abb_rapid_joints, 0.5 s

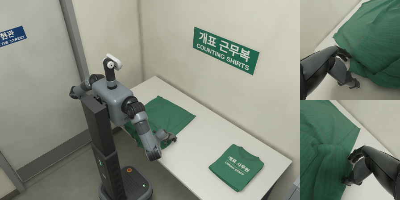R joints -14 50 -49 106 -18 -39 71, 369 -223 22, -2 0 -100, 100 7 -2, 62, tips 17 8 124, 27 87 125, 6 88 124, -16 84 121. L joints -31 51 -34 109 -16 -24 56, 313 283 25, 0 1 -100, -98 18 0, 80, tips 17 2 124, 28 -95 125, 6 -95 124, -17 -95 121. Torso joints 840. Base. Camera -599 -1172 1668, 48 58 -65, 75 -66 -4
T_ROB_R: MoveAbsJ [-13.6,49.6,-48.6,105.8,-17.8,-38.5,71.1], vmax, fine, tool0;
T_ROB_R: g_MoveTo 62.5;
T_ROB_R: Set_thumb [17.2,8.2,124.0];
T_ROB_R: Set_index [27.2,86.6,124.9];
T_ROB_R: Set_middle [5.6,87.8,124.4];
T_ROB_R: Set_ring [-15.9,84.5,121.3];
T_ROB_L: MoveAbsJ [-31.4,50.9,-33.8,108.7,-16.2,-24.0,55.8], vmax, fine, tool0;
T_ROB_L: g_MoveTo 80.1;
T_ROB_L: Set_thumb [16.8,1.7,123.7];
T_ROB_L: Set_index [28.0,-94.8,124.8];
T_ROB_L: Set_middle [5.6,-95.1,124.4];
T_ROB_L: Set_ring [-16.9,-95.1,121.1];
Set_torso [840.4];
Set_base [0.0,0.0,0.0];

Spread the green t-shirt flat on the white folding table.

T_ROB_R: MoveAbsJ [-13.5,49.1,-48.6,104.9,-18.2,-38.0,71.2], vmax, fine, tool0;
T_ROB_R: g_MoveTo 69.9;
T_ROB_R: Set_thumb [17.0,3.6,124.0];
T_ROB_R: Set_index [27.2,90.1,124.8];
T_ROB_R: Set_middle [5.6,90.3,124.4];
T_ROB_R: Set_ring [-16.9,90.4,121.3];
T_ROB_L: MoveAbsJ [-31.3,50.3,-33.8,107.8,-16.4,-23.5,55.7], vmax, fine, tool0;
T_ROB_L: g_MoveTo 80.3;
T_ROB_L: Set_thumb [17.0,1.0,123.8];
T_ROB_L: Set_index [27.7,-95.0,124.7];
T_ROB_L: Set_middle [5.6,-95.5,124.4];
T_ROB_L: Set_ring [-16.7,-95.5,121.1];
Set_base [0.1,0.0,0.0];
